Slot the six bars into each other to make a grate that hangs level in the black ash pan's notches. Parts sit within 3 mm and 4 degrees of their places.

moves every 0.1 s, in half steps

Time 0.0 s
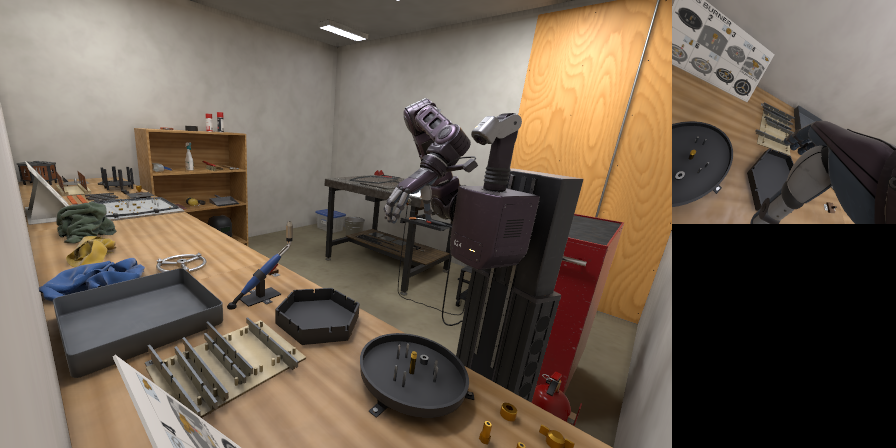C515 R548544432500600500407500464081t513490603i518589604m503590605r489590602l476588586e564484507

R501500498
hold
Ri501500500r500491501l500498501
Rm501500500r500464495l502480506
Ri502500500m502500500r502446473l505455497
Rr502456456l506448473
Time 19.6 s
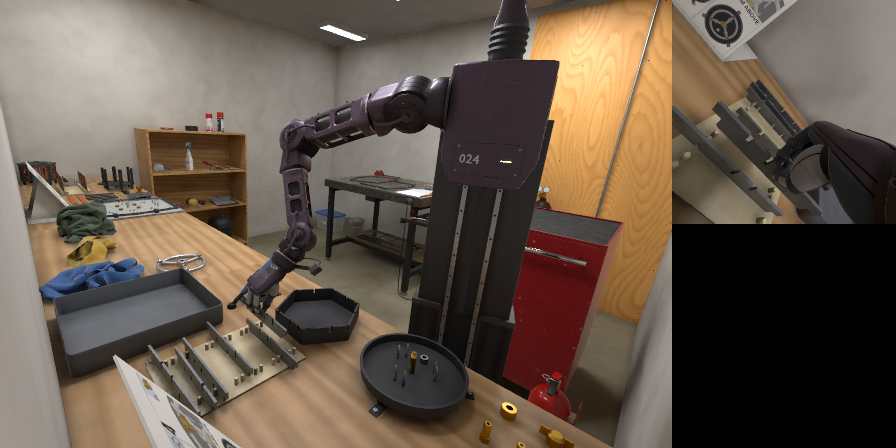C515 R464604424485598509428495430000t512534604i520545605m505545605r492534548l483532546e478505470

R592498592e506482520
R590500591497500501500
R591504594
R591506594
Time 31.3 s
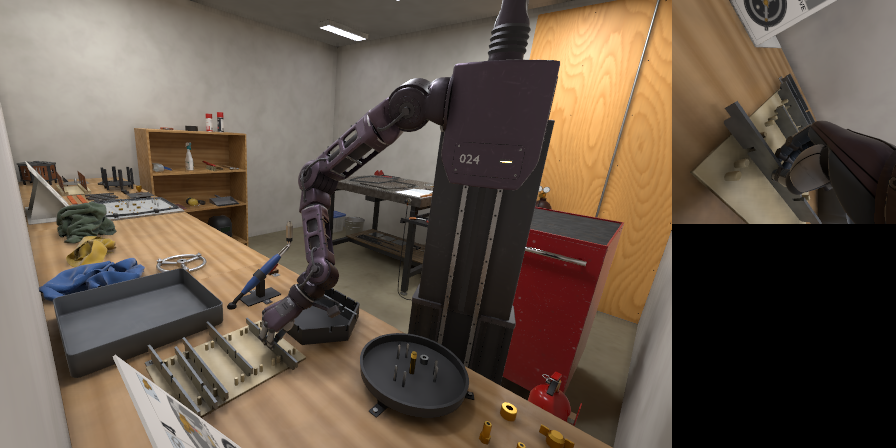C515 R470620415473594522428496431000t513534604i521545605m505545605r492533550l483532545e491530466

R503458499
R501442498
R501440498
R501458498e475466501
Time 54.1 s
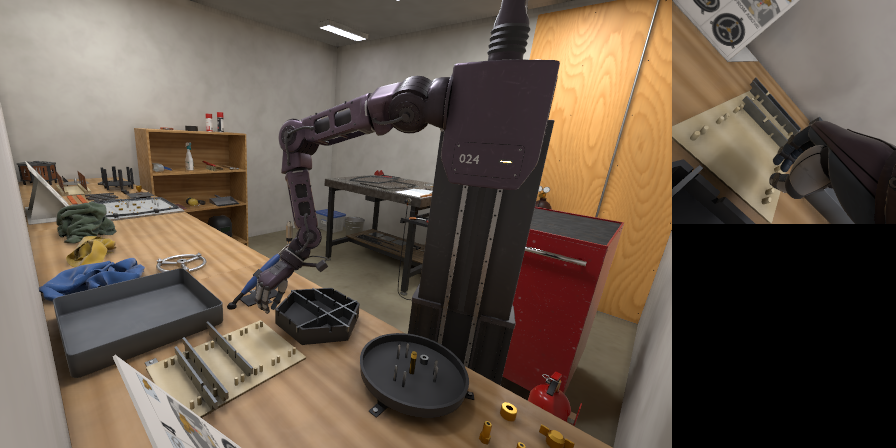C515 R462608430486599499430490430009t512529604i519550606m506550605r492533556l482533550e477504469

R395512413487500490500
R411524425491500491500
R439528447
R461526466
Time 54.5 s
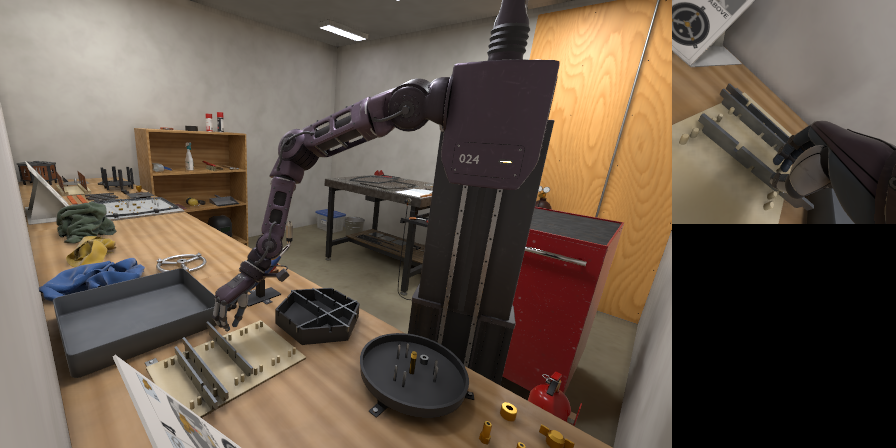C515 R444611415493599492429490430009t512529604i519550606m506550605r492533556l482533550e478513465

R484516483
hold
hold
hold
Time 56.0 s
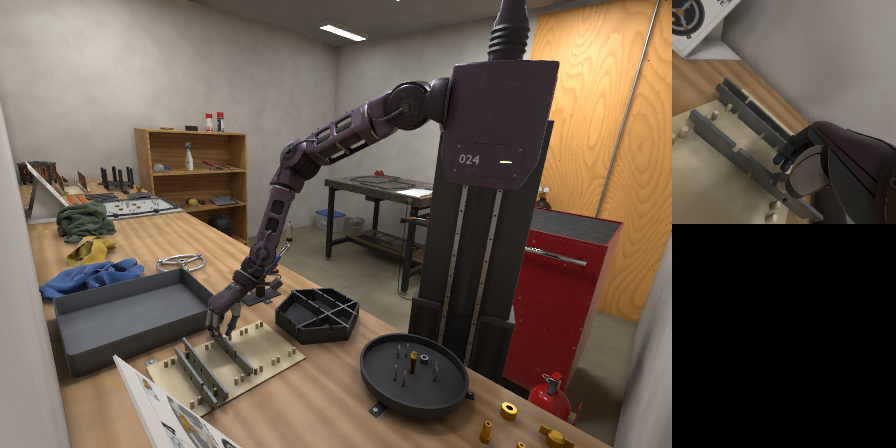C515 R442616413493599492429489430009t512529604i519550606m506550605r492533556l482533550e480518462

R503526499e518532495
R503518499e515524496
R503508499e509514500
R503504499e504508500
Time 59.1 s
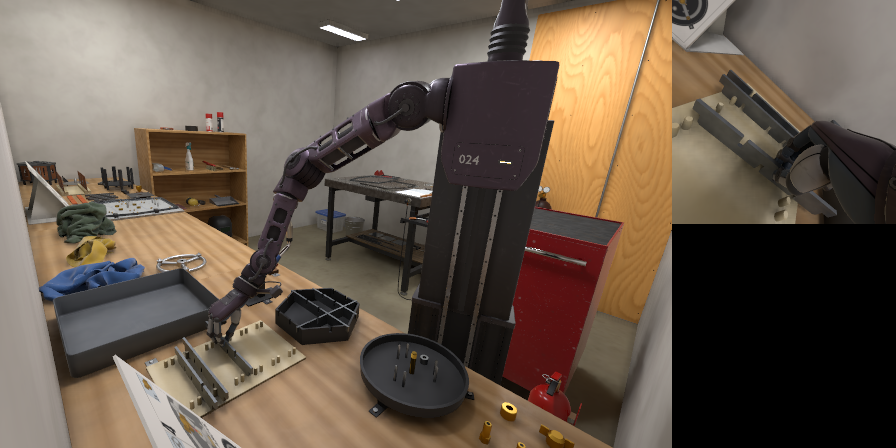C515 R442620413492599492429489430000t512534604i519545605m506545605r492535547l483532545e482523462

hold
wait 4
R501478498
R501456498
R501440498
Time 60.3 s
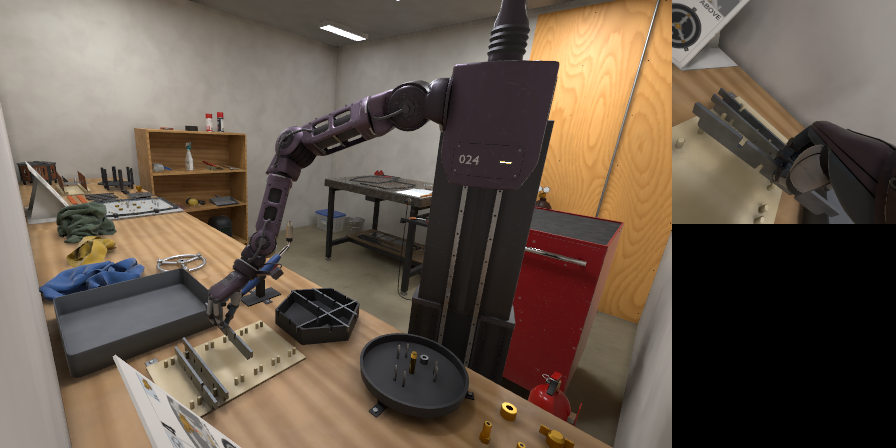C515 R442608413492599493429489430000t512534604i519545605m506545605r492535547l483532545e476510464

hold
hold
hold
R501500498
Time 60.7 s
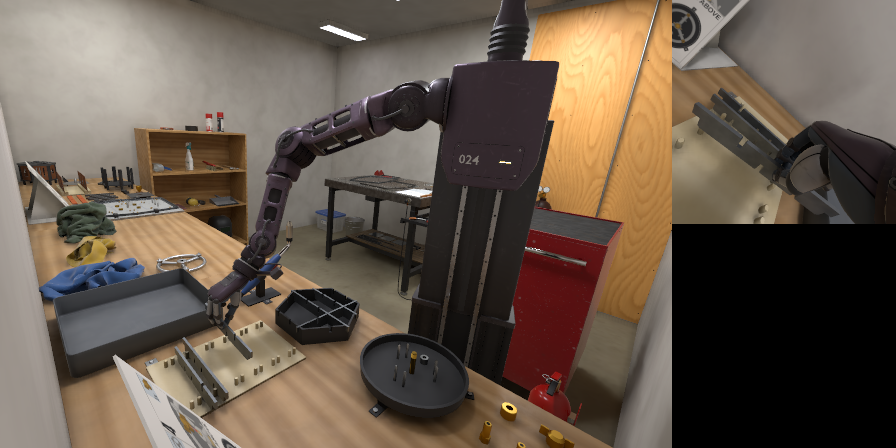C515 R442608413492599493429489430000t512534604i519545605m506545605r492535547l483532545e476510463

hold
hold
hold
R506488492496500498500
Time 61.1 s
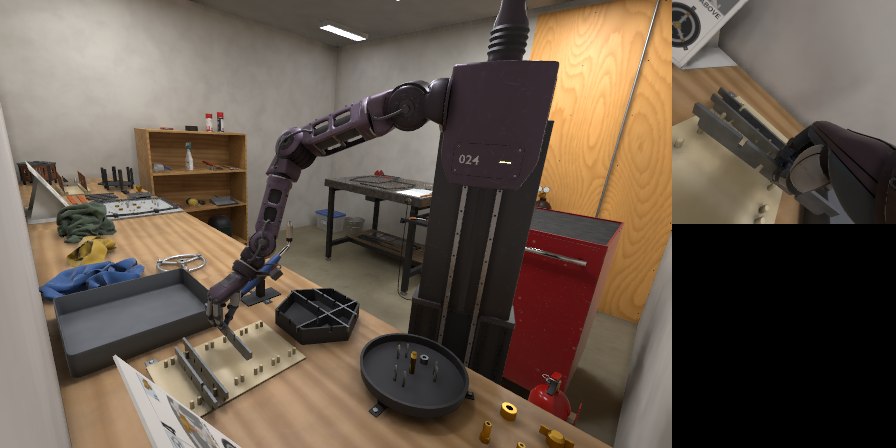C515 R442609413493599492429489430000t512534604i519545605m506545605r492535547l483532545e477510463

R514480484491500496500
R525474470484502492500
R538476461477508487500
R554480470475520488500
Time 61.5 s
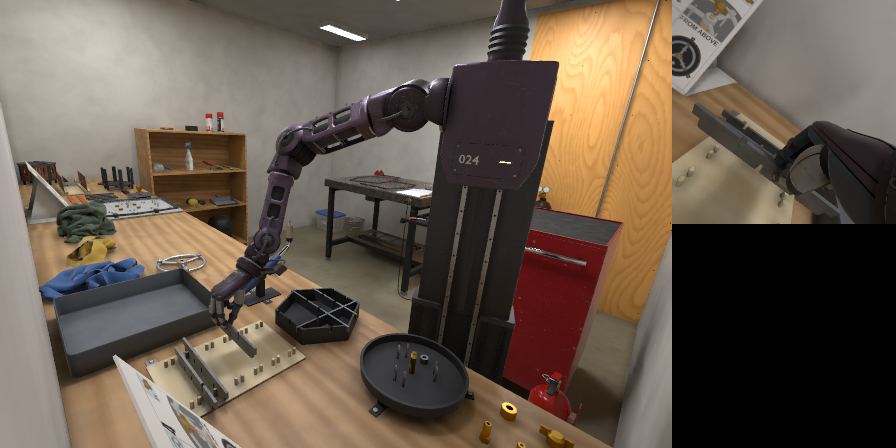C515 R447604407498598481426486435000t512534604i519545605m506545605r492535547l483532545e477509465

R569486490478532490500
R574492517486544493500e506500511
R572496536493550497500
R565500550500552500500
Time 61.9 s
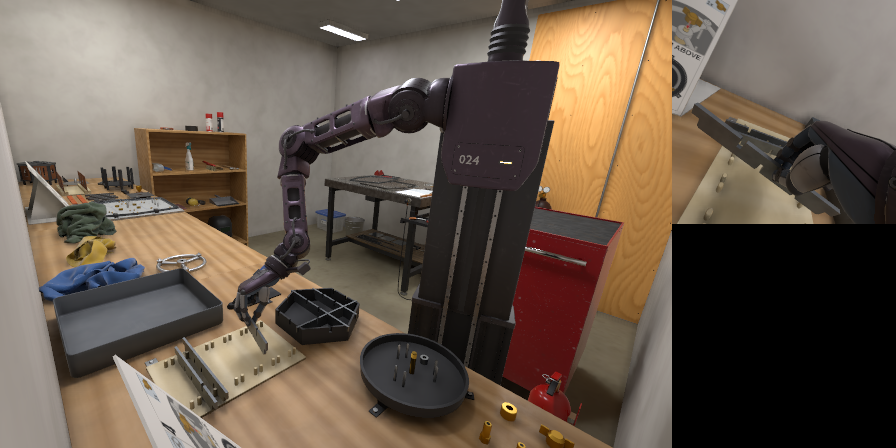C515 R460603411494596473410483461000t512534604i519545605m506545605r492535547l483532545e478509467

R564502557504552500500
R563502558506554501500
R560502559506554501500
R560504559507554499500
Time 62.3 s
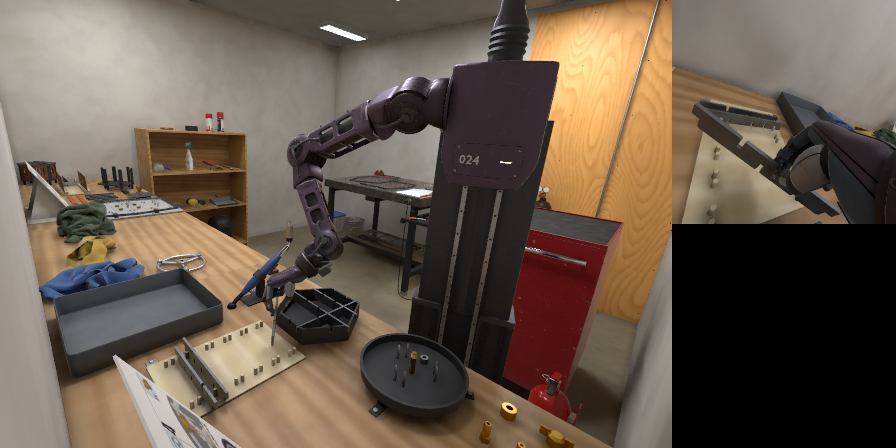C515 R472604423485597480401484495000t512534604i519545605m506545605r492535547l483532545e483514471

R559504559507552499500e553540538
R557506553506550496500e592552563
R552506553506548496500e646564589
R551504557505548498500e692568586
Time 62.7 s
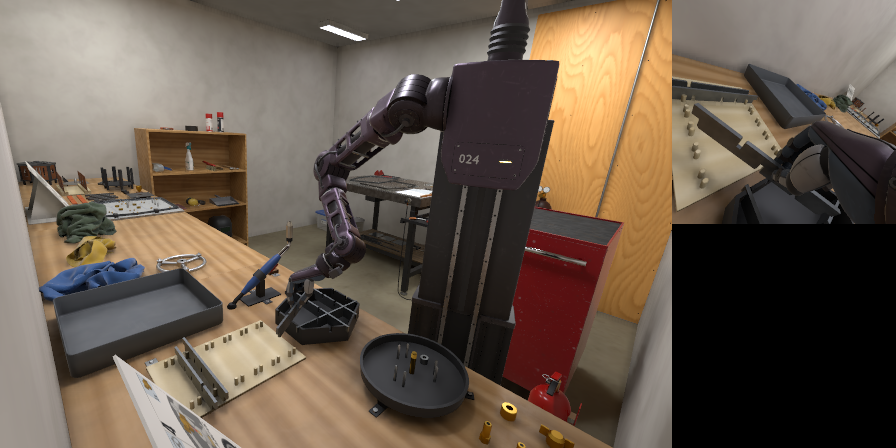C515 R483605433483598490405487528000t512534604i519545605m506545605r492535547l483532545e500524482

R552502564507550499500e716566562
R554500563505552498500e712556524
R553502560506552496500e696546493
R548504553506548496500e659532473
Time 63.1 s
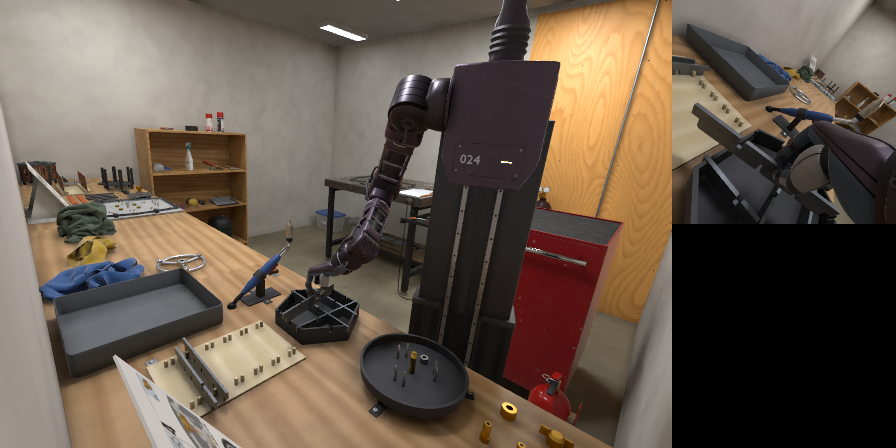C515 R493606447484599500420487558000t512534604i519545605m506545605r492535547l483532545e540535489

R543508545504542497500e623522463
R533512533503532499500e584516467
R522518519503520499500e550514473
R510514507e524510482
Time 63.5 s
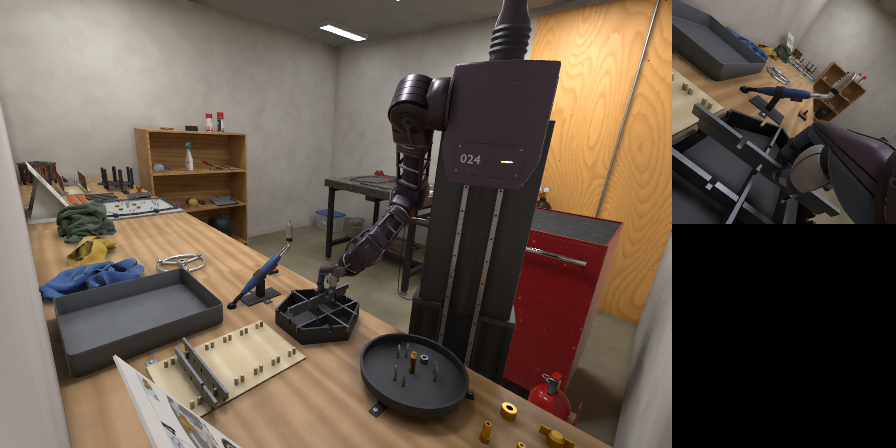C515 R499609453486599505432487572000t512534604i519545605m506545605r492535547l483532545e559538483

R503506499500502500500
hold
R502498496
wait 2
R501500498
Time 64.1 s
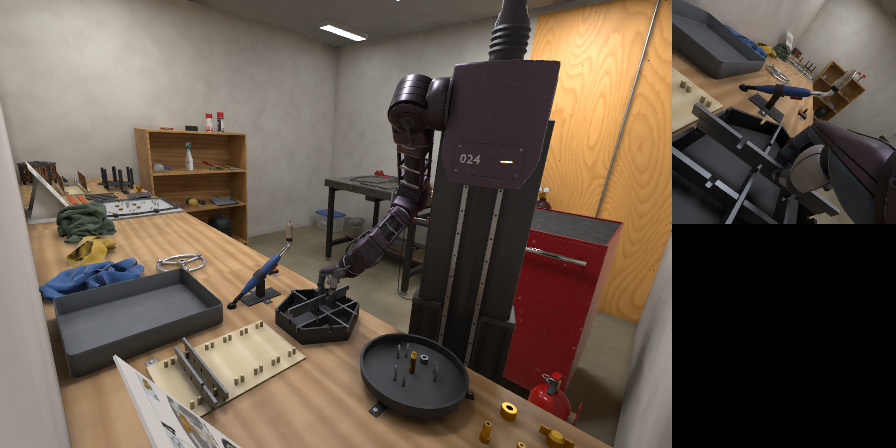C515 R499609454486599505432487573000t512534604i519545605m506545605r492535547l483532545e560539482

R501504498499502502500
R502504501
R503504499
R503506499
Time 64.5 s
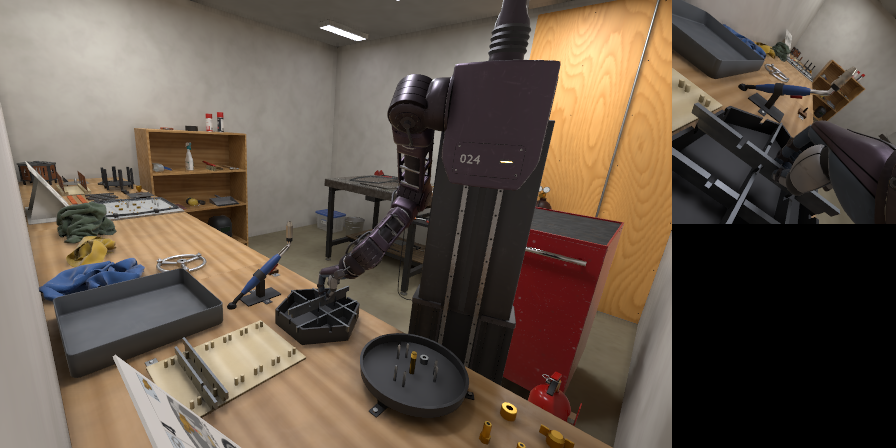C515 R499610454486599505433487573000t512534604i519545605m506545605r492535547l483532545e560539481

R501510498498500499500
R501512498
R500510496
R502510496
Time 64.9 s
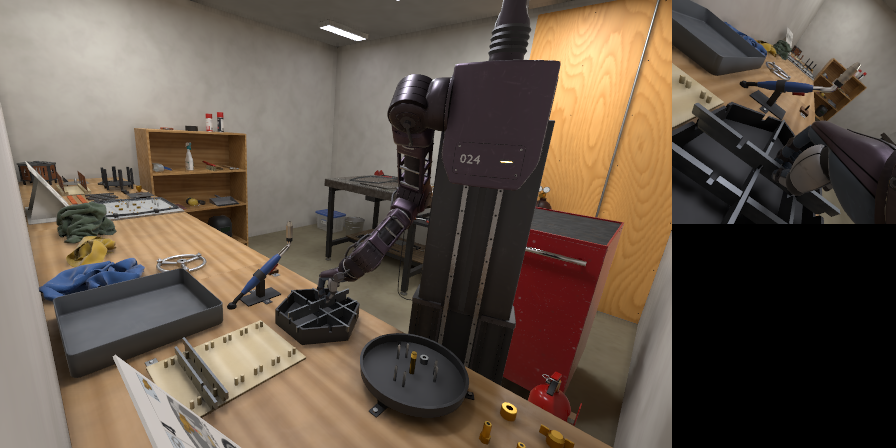C515 R499612454486599504433488573000t512534604i519545605m506545605r492535547l483532545e560540481

R502510496
R501510498
R501510498
R501512498
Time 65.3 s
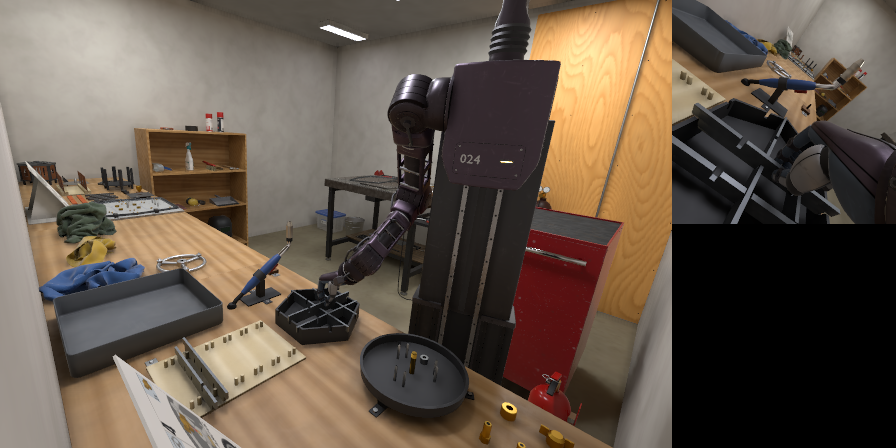C515 R499615454486599504433488573000t512534604i519545605m506545605r492535547l483532545e560541480

R502512496
R502510496
R502510496
R502508496
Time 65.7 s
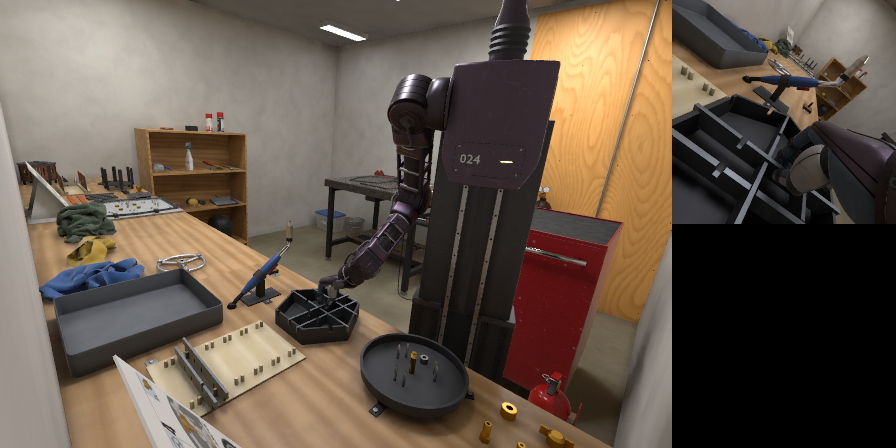C515 R499617454486599504433488573000t512534604i519545605m506545605r492535547l483532545e560542479

hold
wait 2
R501498498t503517493i498491497m499492496
Rt500499500i500499500m500499500
Rt500498500i500502500m500502500
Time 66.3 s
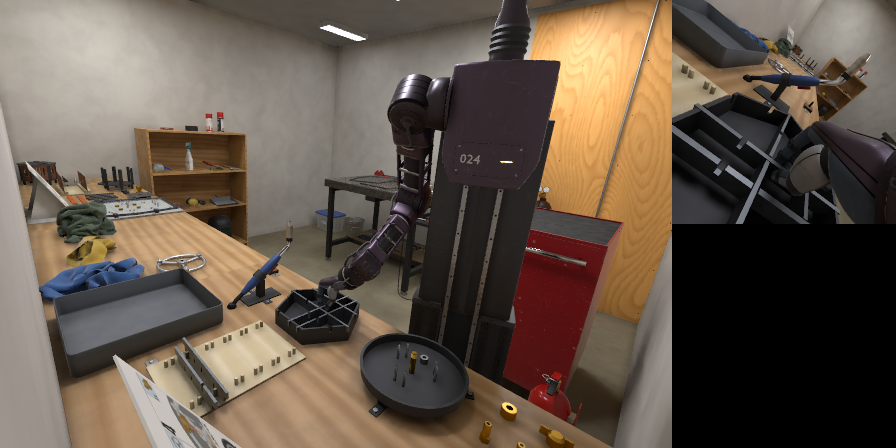C515 R499618454486599504433488573001t512532604i519546606m506546605r492535547l483532545e560542478

Rt500497500i500503500m500503500
Ri500502499
hold
Ri500501500r500500501l500500501
Ri501501500r500499503
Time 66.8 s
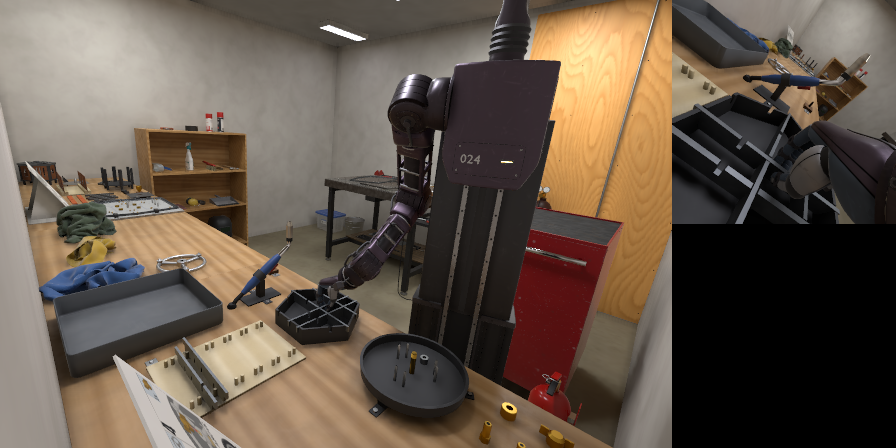C515 R499618454486599504433488573006t512530604i519548605m506549605r492535548l483532545e560542478

Rt501499500m500501500l500501503
Ri501501500r500499506
Rl500500502
R502498496
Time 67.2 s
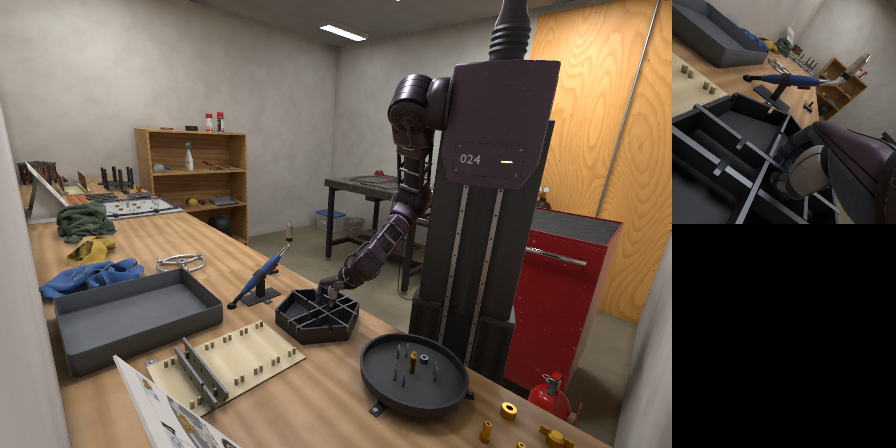C515 R499618454486599504433488573008t512529604i520549605m506550605r492533553l482532548e560542478

R502484496l500500501
R498466495502498501500t500500501r500500501e497488516
R485448480503486499500
R466442460504472497500l500501501
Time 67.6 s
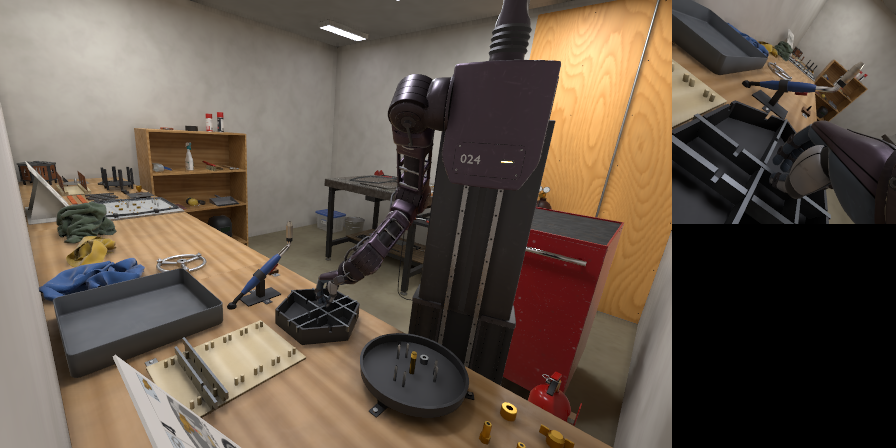C515 R498612453486599504431487571008t512529605i520550605m506550605r492533555l482532549e559540481

R445458434505454494500
R429482416508442493500l500500501
R421496405509434495500e430526480
R420500403509432495500e433526473
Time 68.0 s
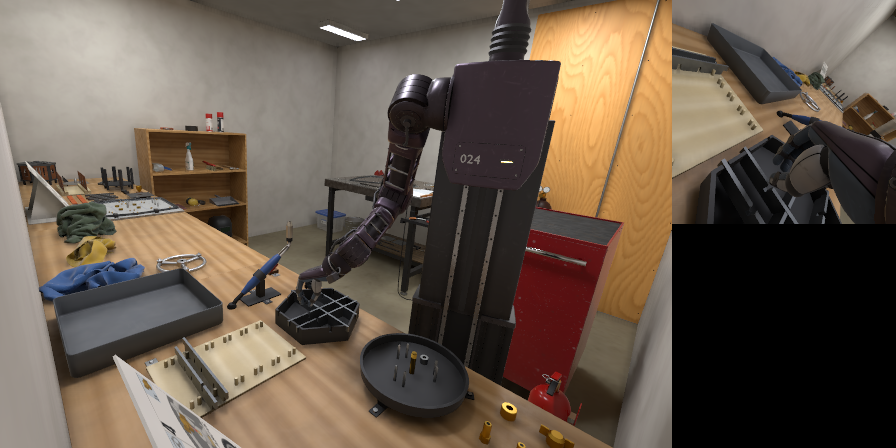C515 R486607438489599504410488541008t512529605i520550605m506550605r492533555l482533550e546542481

R421498405510432498500
R421498405510432498500
R421498405509432500500
R421500405511432501500
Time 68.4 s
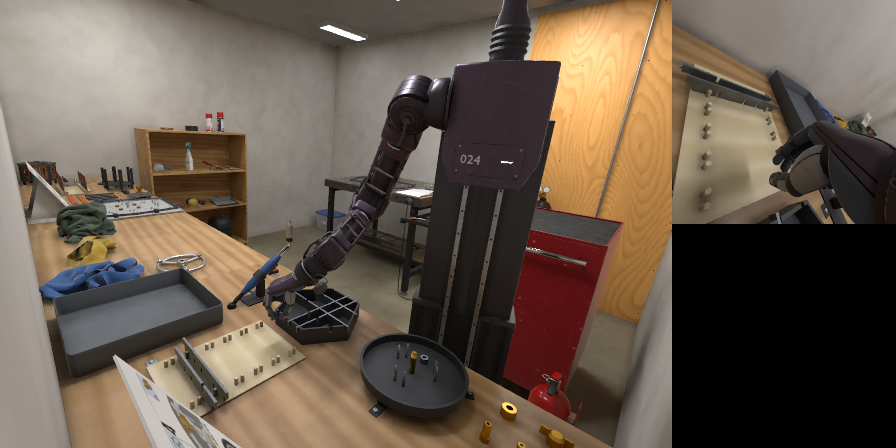C515 R470607420488599506401489496008t512529605i520550605m506550605r492533555l482533550e527544476

R422500403510432502500e377476466
R422500403510432502500
R422500403510432502500
R422504403509436504500
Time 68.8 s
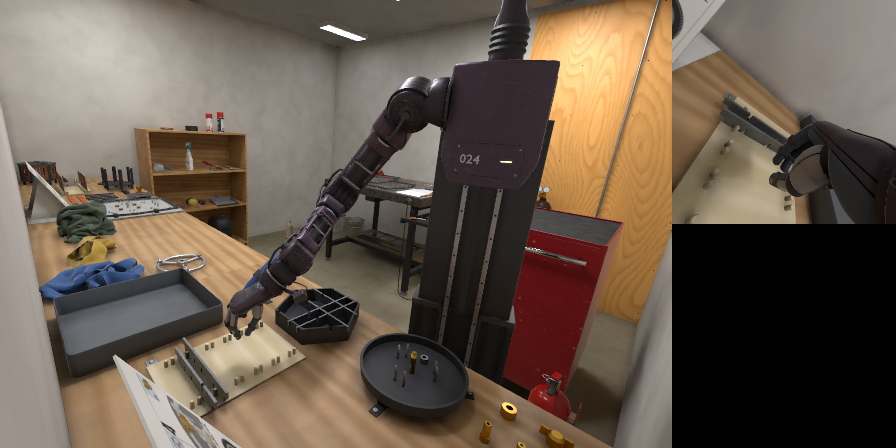C515 R454608402484598507413489451008t512529605i520550605m506550605r492533555l482533550e504540468

R423516406505450504500
R429528416503466504500
R447528435
R468520456500494500500
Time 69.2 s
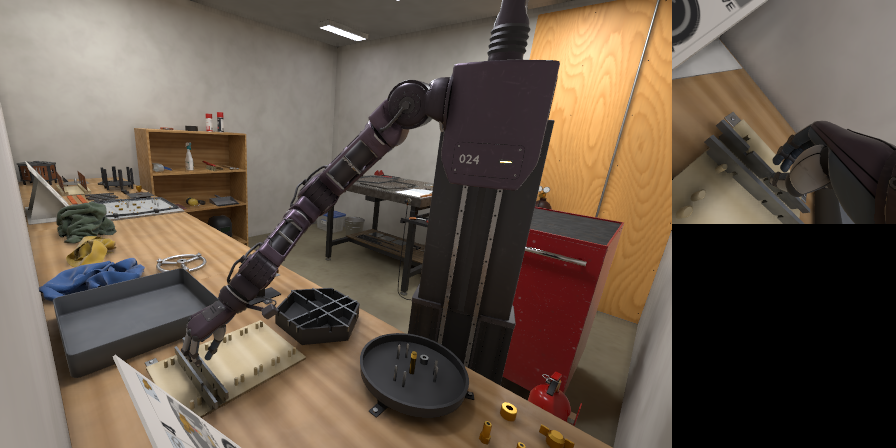C515 R439612386480598506429489430008t512529605i520550605m506550605r492533555l482533550e492538452

R488512479
R497504492
hold
hold
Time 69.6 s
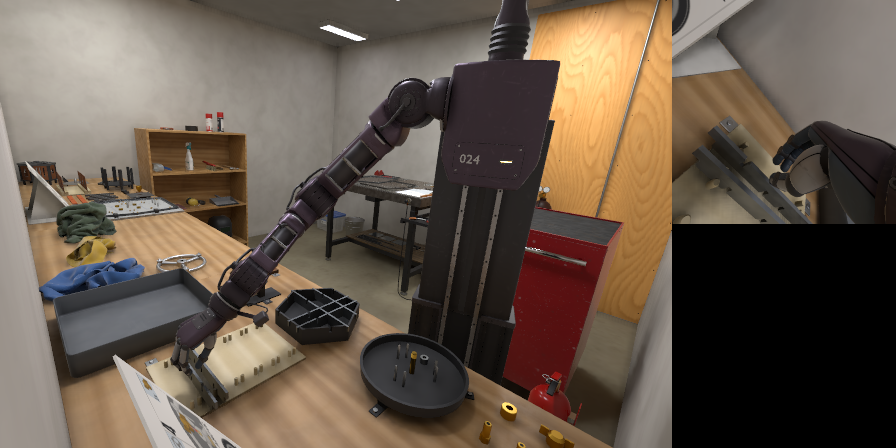C515 R437613384480598505429490430008t512529605i520550605m506550605r492533555l482533550e491539448

hold
hold
R504500500
hold
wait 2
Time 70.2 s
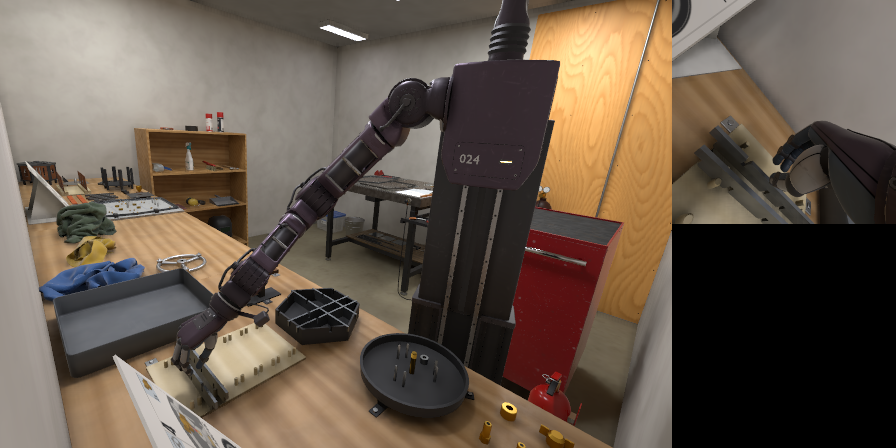C515 R437614384480598505429489430008t512529605i520550605m506550605r492533555l482533550e492539448

R502506501
R504514502
R504522502499500502500
R504528502
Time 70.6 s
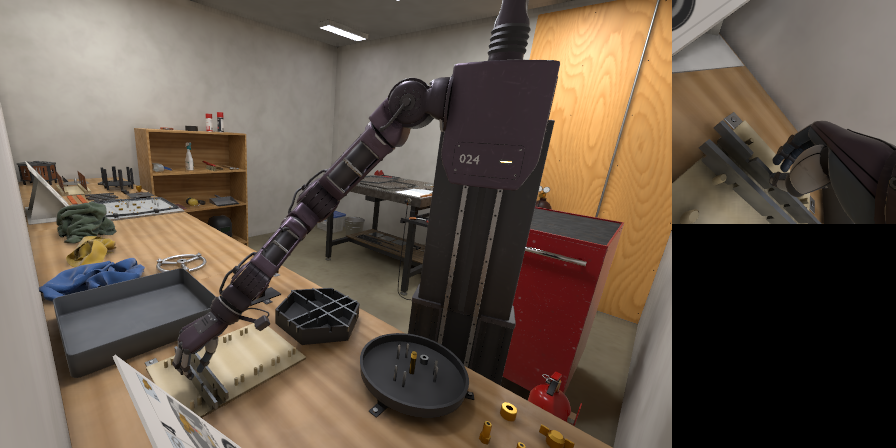C515 R437617384480598505429489430008t512529605i520550605m506550605r492533555l482533550e493541447

R504526500
R503520499
hold
hold
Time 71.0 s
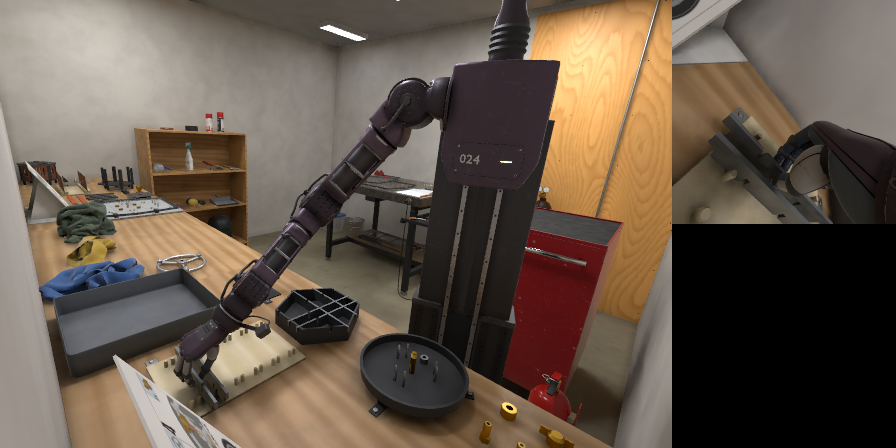C515 R438620384480598505429489430008t512529605i520550605m506550605r492533555l482533550e495543444

hold
hold
hold
R500498500
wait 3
Rt500506500i500495500m500495500
hold
R502500501t500507499i500495500m500495500
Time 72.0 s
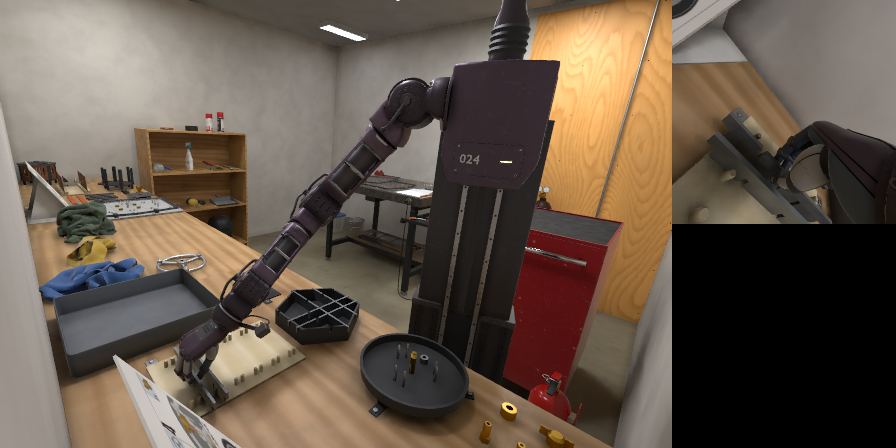C515 R437620384480598505429489430003t512532605i520547606m506547606r492533555l482533550e494543444

Rt500503499i500496500m499499500
R502500501t502517493i498494497m499493496r500500499l500500499
Rt504529485i496487493m499487492r500500498l501500498
Rt505537478i495483490m499483489r500500497
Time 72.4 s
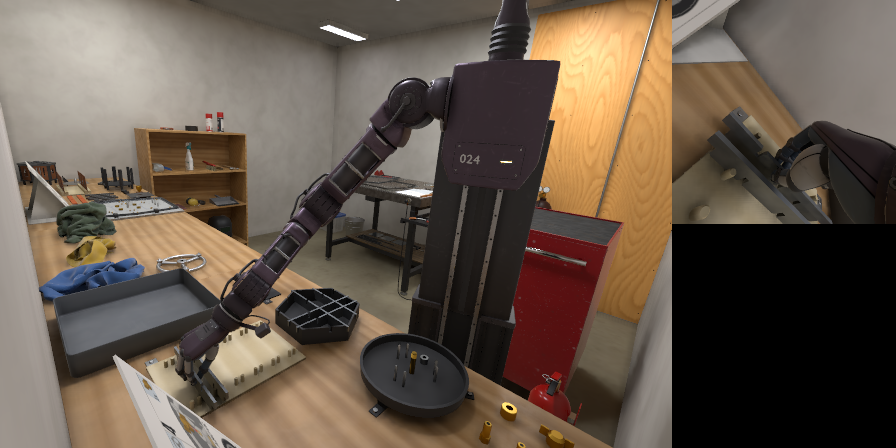C515 R437620384480598505429489430000t513534605i519546605m506546605r492533554l482533549e494543444

Rt505535479l501500498
Rr500500498l501500498
Rr500500498
Ri495484492r500500498l500500498
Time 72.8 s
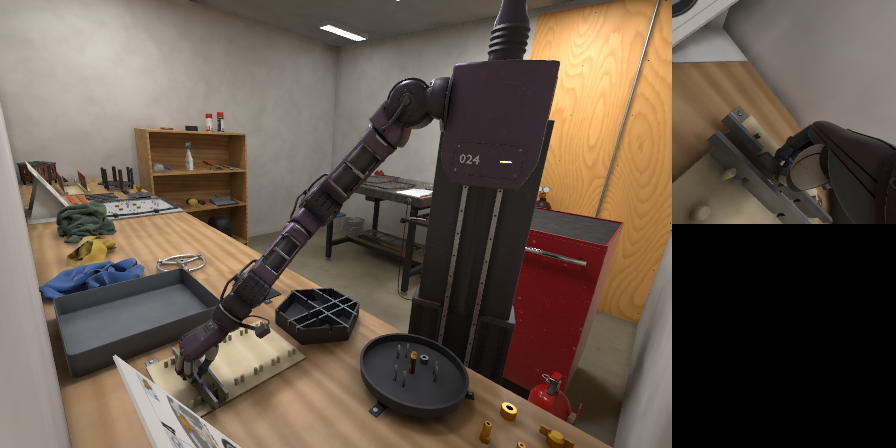C515 R437620384480598505429489430000t512534604i521545605m504546605r492533552l483533547e495543444

R504498502
Rr500500498l500500498
hold
hold
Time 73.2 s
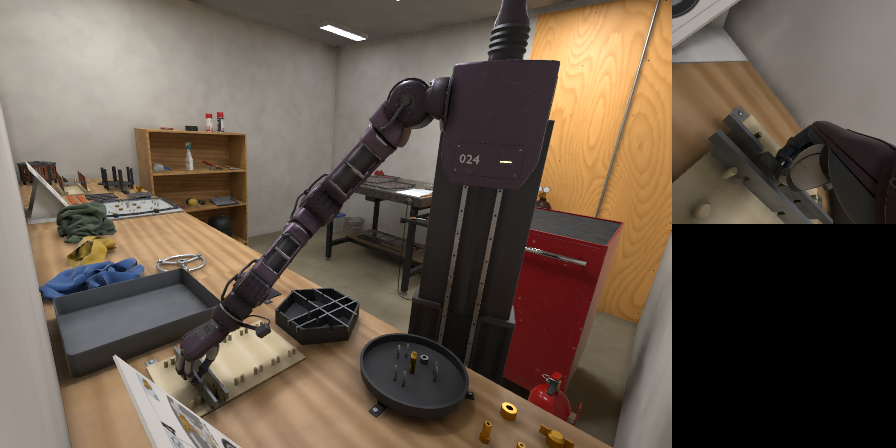C515 R438620385480598505429489430000t512534604i519545605m504546605r492533550l483533545e495543445

Rr499501498l500501499
hold
hold
Rl501498501
hold
hold
Rl501500501
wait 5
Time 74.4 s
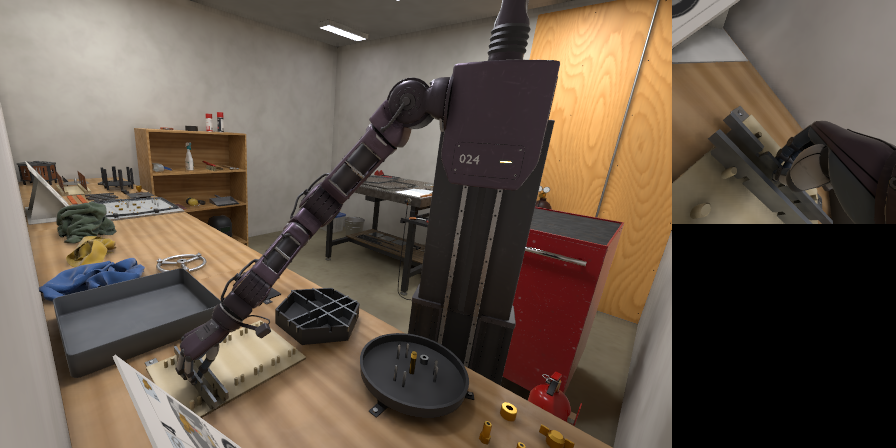C515 R438620385480598505429489430000t512534604i519545605m504546605r491534548l483532545e495543445

R503476499
R503456499
R500440500
R502440501
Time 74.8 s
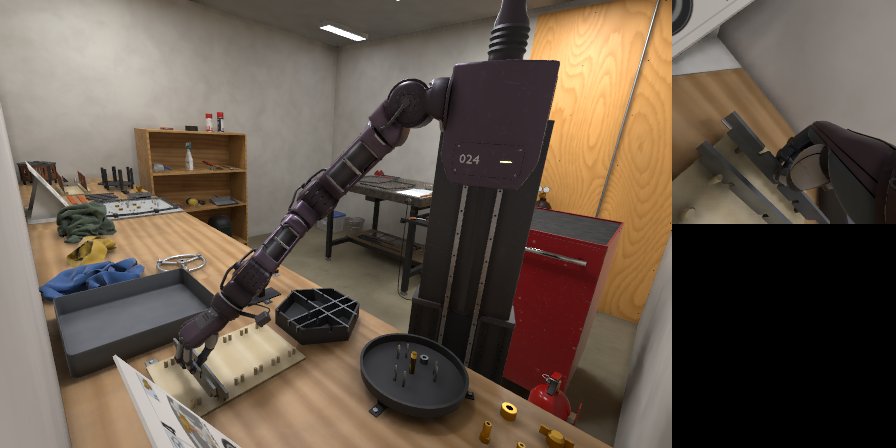C515 R437612384479598505429489430000t512534604i519545605m504546605r491534548l483532545e493540449

R503456499
hold
hold
hold
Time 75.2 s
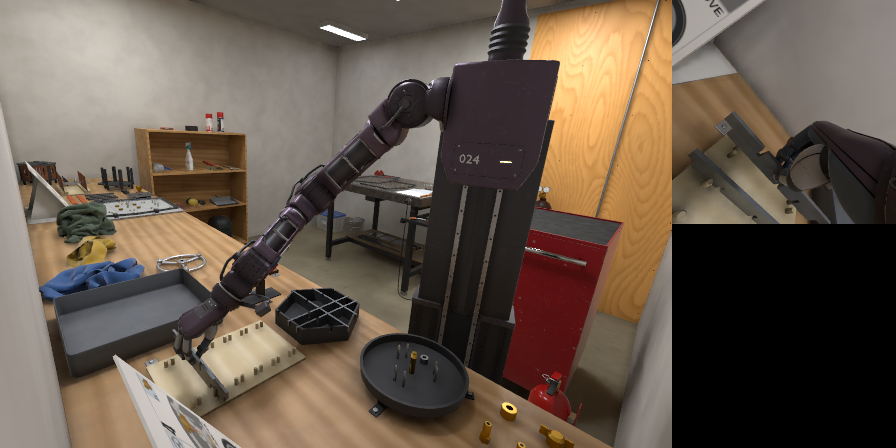C515 R437609384480598505429489430000t512534604i519545605m504546605r491534548l483532545e491537452

hold
R505496504502494501500
R509494509502488501500
R514492518500478500500
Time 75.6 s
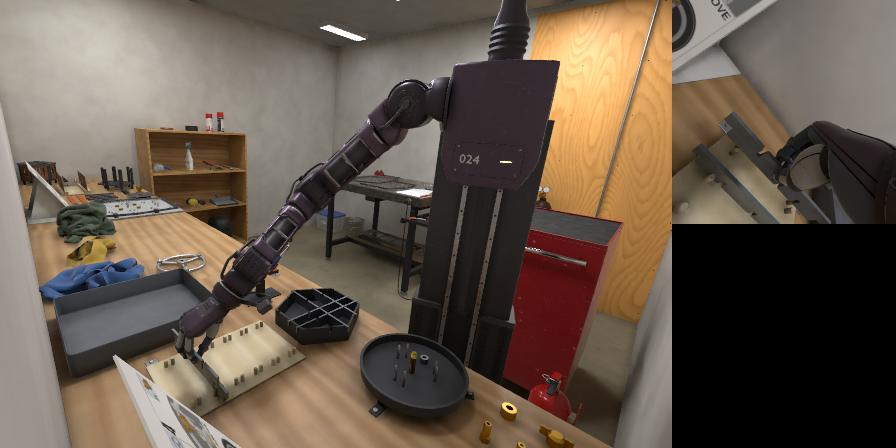C515 R438608385479598505433489427000t512534604i519545605m504546605r491534548l483532545e490536453

R519488525500468500500
R524486533500456500500
R529484538500450500500
R530486540500448500500
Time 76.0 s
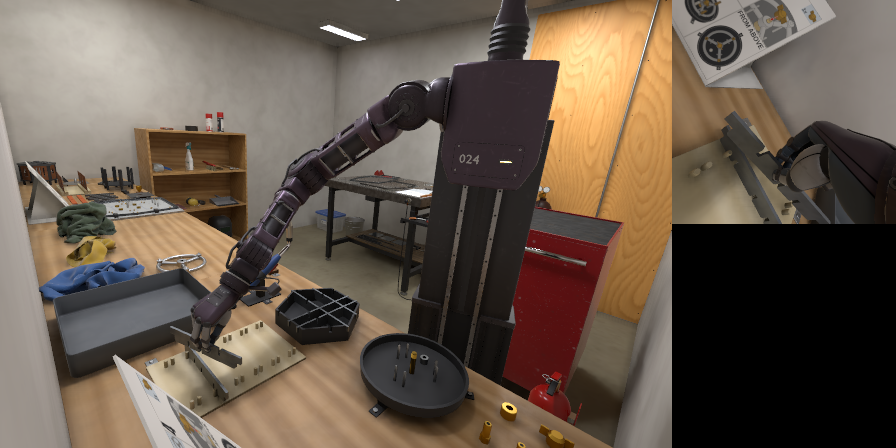C515 R443606392479598498458489410000t512534604i519545605m504546605r491534548l483532545e485527461

R530488540500446500500
R530490540500446500500
R530490540502446501500
R530492540502446501500
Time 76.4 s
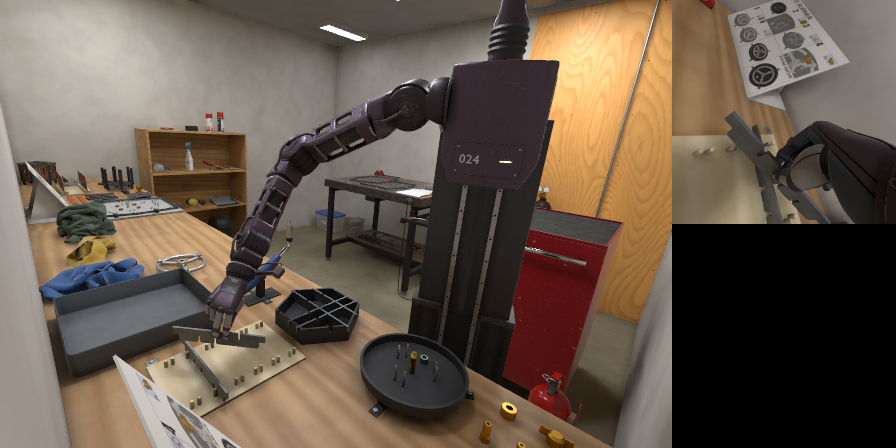C515 R448604399480598491492489401000t512534604i519545605m504546605r491534548l483532545e479514464

R528492540500446500500
R528494540500446500500
R528496540500446500500
R530498539500444500500
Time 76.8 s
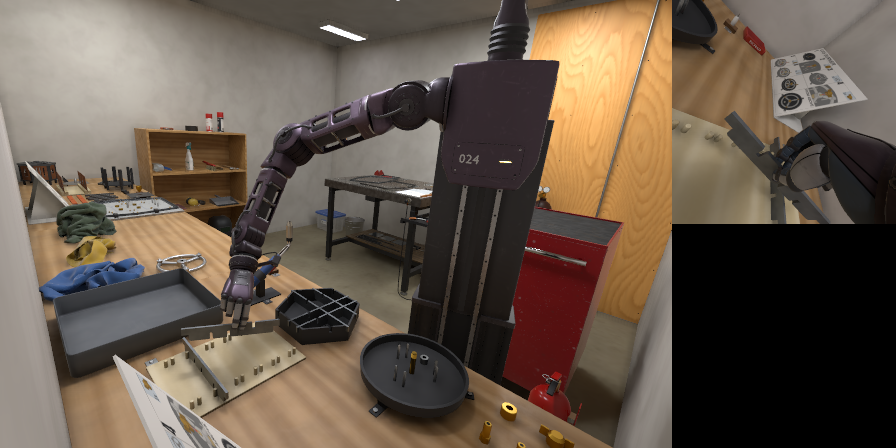C515 R454604407485598484529489405000t512534604i519545605m504546605r491534548l483532545e475508463

R530500540500444500500
R529500538502446501500
R529500538502446501500
R529498538499446502500
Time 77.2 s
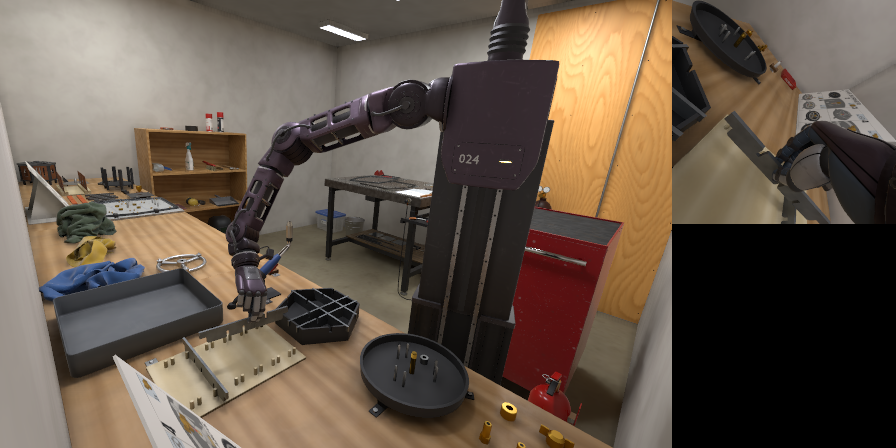C515 R459604414491598480562490422000t512534604i519545605m504546605r491534548l483532545e475507461

R529498538499446502500
R529500538500448500500
R529500538500446500500
R529500538500446500500
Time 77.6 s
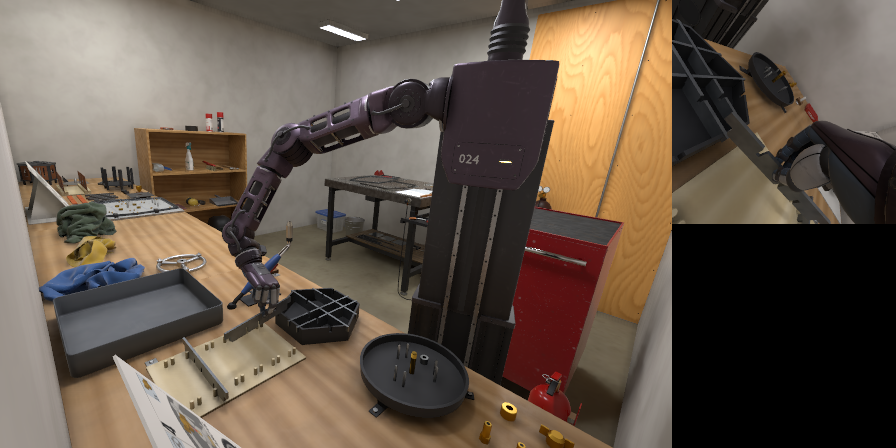C515 R465604422499597477586489449000t512534604i519545605m504546605r491534548l483532545e474508460

R528500535500446500500
R528500535500448500500
R528500535500448500500
R529500538499446502500
